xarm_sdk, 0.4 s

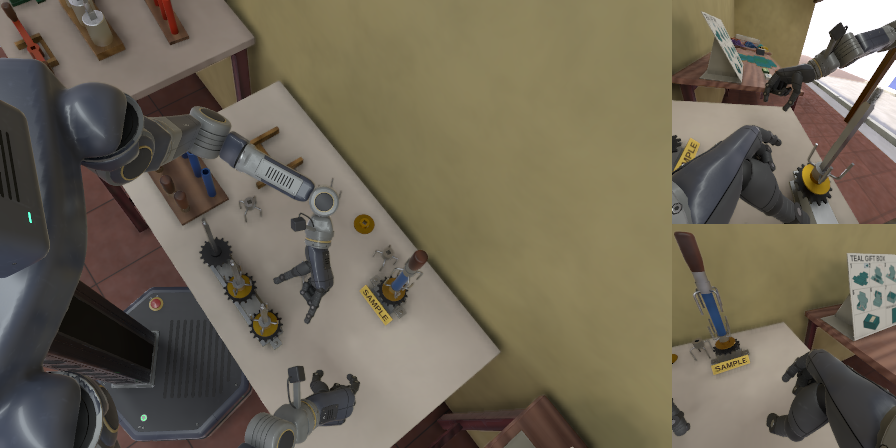R 471 -126 873, 8 55 -83, 99 -15 0, 32, tips 15 14 124, 15 79 126, 7 44 75, -10 40 67, -21 39 60. L 382 47 860, -61 -46 -65, -60 80 -1, 69, tips 15 11 123, 15 -105 124, 6 -43 74, -10 -40 66, -21 -39 59. Base. Camera 358 -216 1946, 11 38 -92, 99 -3 10
right.set_servo_cartesian([470.7, -125.6, 873.5, -179.9, -33.8, 81.3])
right.set_gripper_position(283)
right.move_thumb(14.7, 14.4, 124.4)
right.move_index(15.1, 79.0, 125.5)
right.move_middle(6.6, 43.6, 74.6)
right.move_ring(-10.0, 40.0, 66.6)
right.move_little(-21.5, 39.0, 60.0)
left.set_servo_cartesian([381.7, 46.6, 860.4, -179.0, -49.6, -144.1])
left.set_gripper_position(615)
left.move_thumb(15.1, 10.6, 123.4)
left.move_index(15.1, -104.5, 123.8)
left.move_middle(5.7, -43.2, 74.4)
left.move_ring(-9.8, -40.2, 65.9)
left.move_little(-20.9, -38.9, 59.3)
base.move(0.0, 0.0, 0.0)

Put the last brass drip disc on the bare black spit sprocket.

right.set_servo_cartesian([470.8, -125.6, 873.4, -180.0, -33.9, 81.4])
right.set_gripper_position(285)
right.move_thumb(14.8, 14.3, 124.4)
right.move_index(15.1, 79.2, 125.5)
right.move_middle(6.5, 43.6, 73.9)
right.move_ring(-10.0, 40.1, 66.7)
right.move_little(-21.4, 38.7, 59.7)
left.set_servo_cartesian([387.1, 53.3, 864.8, -179.8, -49.5, -139.5])
left.set_gripper_position(471)
left.move_thumb(15.0, -3.6, 123.9)
left.move_index(15.1, -89.3, 124.6)
left.move_middle(5.7, -43.2, 74.5)
left.move_ring(-9.8, -40.2, 65.7)
left.move_little(-21.0, -39.0, 58.8)
base.move(-0.2, 0.1, 0.0)
